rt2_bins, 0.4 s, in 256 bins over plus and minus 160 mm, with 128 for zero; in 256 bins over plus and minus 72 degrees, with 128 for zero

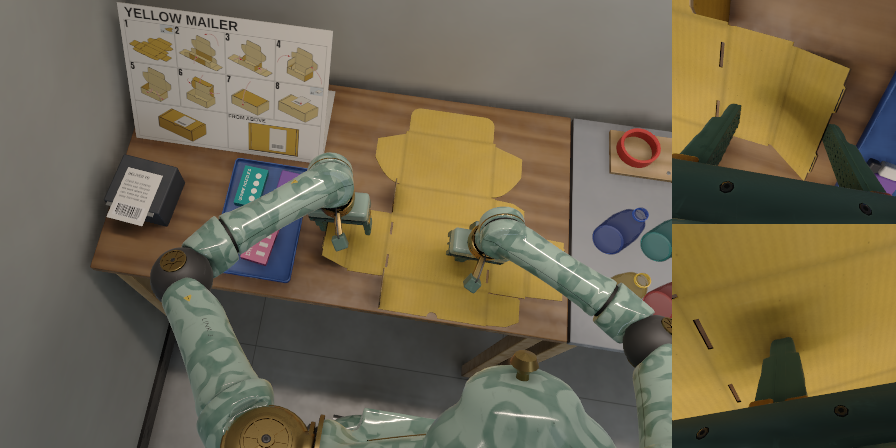R 502 -38 16, 10 15 -98, -2 99 15, 0. L 508 205 69, 0 -15 -99, 0 99 -15, 80. Base. Camera 87 168 1179, 36 5 -93, 15 -99 1

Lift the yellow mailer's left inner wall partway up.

0 128 128 128 128 128 128 254 128 149 105 128 128 128 73 128 128 128
